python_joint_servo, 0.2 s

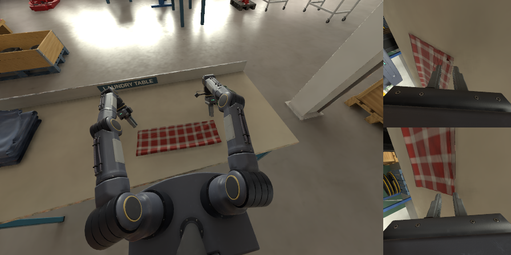R joints 9 82 8 26 -28 110 -89, 553 -258 873, -62 0 -79, 79 0 -62, 24. L joints 14 88 -3 9 1 115 88, 573 258 870, -53 -38 -76, 82 0 -57, 24. Torso joints 569. Base. Head -12 57. Camera 44 -14 1569, 52 -11 -84, -20 -98 0
right.servo_j([0.151, 1.432, 0.138, 0.447, -0.496, 1.920, -1.546])
right.gripper.move(0.024)
left.servo_j([0.243, 1.533, -0.058, 0.163, 0.011, 2.010, 1.534])
left.gripper.move(0.024)
torso.move(0.569)
base.move(0.000, 0.000, 0.000)
head.move(-0.202, 1.002)

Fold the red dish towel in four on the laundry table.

right.servo_j([0.145, 1.454, 0.136, 0.393, -0.499, 1.948, -1.560])
left.servo_j([0.244, 1.546, -0.058, 0.139, 0.011, 2.024, 1.534])
